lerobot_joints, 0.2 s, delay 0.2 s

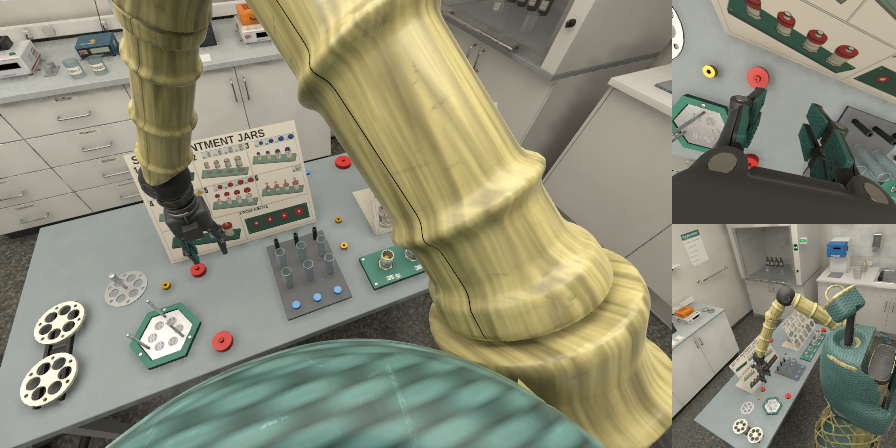R joints 134 -17 28 106 -20 -29 44, 621 132 986, -1 -1 -100, 9 -100 1, 55. Torso joints 759. Base. Head -20 51. Camera 121 -24 1602, 59 -21 -78, -34 -94 0
{"j1.pos": 133.9, "j2.pos": -17.0, "j3.pos": 28.3, "j4.pos": 105.7, "j5.pos": -20.2, "j6.pos": -28.7, "j7.pos": 44.1, "grip.pos": 49, "t1.pos": 759.5, "forward.pos": 0.0, "left.pos": 0.0, "turn_left.pos": 0.0, "pan.pos": -19.6, "tilt.pos": 51.3}

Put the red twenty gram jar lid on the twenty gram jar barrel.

{"j1.pos": 126.9, "j2.pos": -17.2, "j3.pos": 32.0, "j4.pos": 99.3, "j5.pos": -31.9, "j6.pos": -31.4, "j7.pos": 56.9, "grip.pos": 49, "t1.pos": 759.5, "forward.pos": 0.0, "left.pos": 0.1, "turn_left.pos": 0.0, "pan.pos": -19.6, "tilt.pos": 51.3}
